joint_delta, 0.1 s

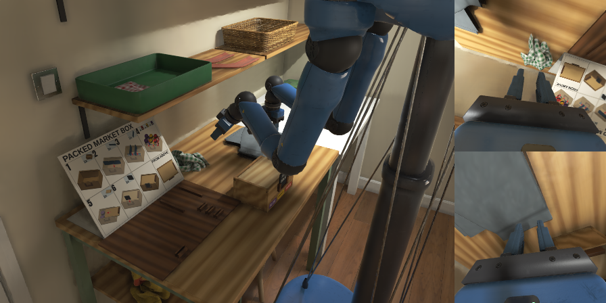R joints 16 3 104 0 -108 -90, 438 -318 124, 0 0 -100, -96 28 0, 30. L joints -38 14 93 -17 -71 40, 566 -82 190, 63 -13 -77, 2 99 -15, 28. Torso joints 761. Base. Camera -124 996 815, 45 -75 -48, -86 -51 0

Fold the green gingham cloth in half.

R500502509500490500500 L499501507500491498500 T475 B500500500
